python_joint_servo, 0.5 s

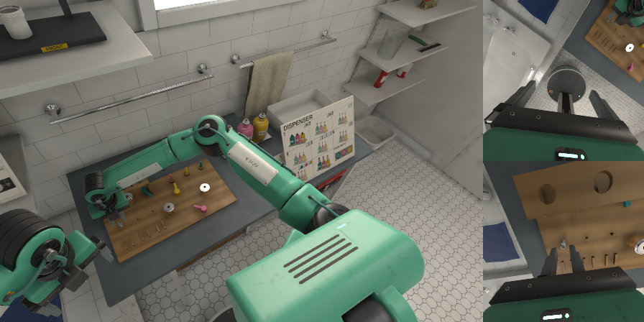R joints 92 14 -113 71 -80 69 -102, 686 -62 67, 0 0 -100, -41 -91 0, 25. L joints 111 38 -85 117 -67 99 -99, 454 123 371, 0 0 -100, 0 -100 0, 110. Torso joints 600. Base. Camera 149 98 957, 29 -56 -78, -84 -54 8
right.servo_j([1.609, 0.253, -1.980, 1.236, -1.397, 1.205, -1.780])
right.gripper.move(0.025)
left.servo_j([1.938, 0.662, -1.476, 2.037, -1.166, 1.719, -1.723])
left.gripper.move(0.110)
torso.move(0.600)
base.move(0.000, 0.000, 0.000)

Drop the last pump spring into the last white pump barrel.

right.servo_j([1.572, 0.242, -1.989, 1.211, -1.415, 1.178, -1.785])
